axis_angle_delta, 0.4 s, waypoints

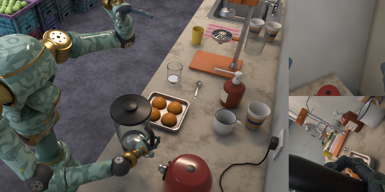R 446 120 160, 39 92 1, 48 -19 -85, 0, tips 0 5 92, 0 7 96. L 340 171 560, 83 -55 -7, -55 -83 -3, 83, tips 0 50 96, 0 -49 97. Camera 633 -431 908, -29 67 -69, 91 41 1

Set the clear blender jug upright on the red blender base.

right position: 0.0 0.0 1.0; rotation: 0.13 0.99 0.03 1.9; thumb: 0.0 2.0 -1.9; index: 0.0 -3.9 -5.4
left position: 0.0 0.0 0.0; rotation: 0.76 -0.65 0.08 0.1
